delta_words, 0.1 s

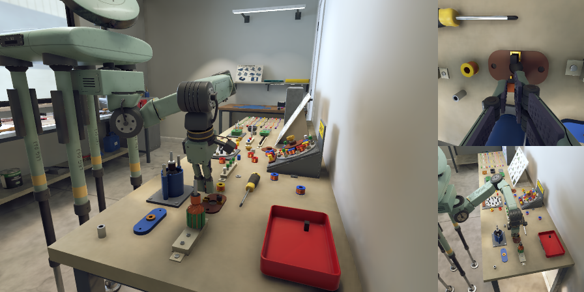R -30 272 603, 8 97 24, -31 26 -92, 10. Base. Camera 331, 0 26 97, 100 -1 0

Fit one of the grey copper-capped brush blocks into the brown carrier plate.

R down 11 close 2 B500500500
